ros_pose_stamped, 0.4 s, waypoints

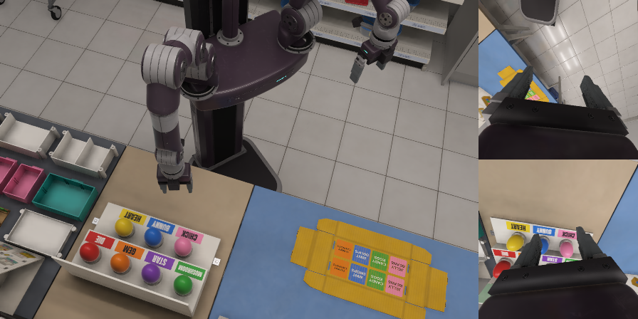R 271 -387 194, -1 1 -100, 49 87 0, 68. L 324 256 424, 0 0 -100, 0 100 0, 94. Base. Camera 850 -556 1405, -41 28 -87, 52 85 3
right_pose: {position: {x: 0.2706, y: -0.3874, z: 0.1937}, orientation: {x: -0.254, y: -0.967, z: -0.002, w: 0.007}}
right_gripper: {position: 0.0683}
left_pose: {position: {x: 0.3245, y: 0.2562, z: 0.4238}, orientation: {x: 0.000, y: -1.000, z: 0.000, w: 0.001}}
left_gripper: {position: 0.0940}
base: {forward: 0.0000, left: 0.0000, turn_left: 0.000}

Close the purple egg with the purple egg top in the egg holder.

finished: true
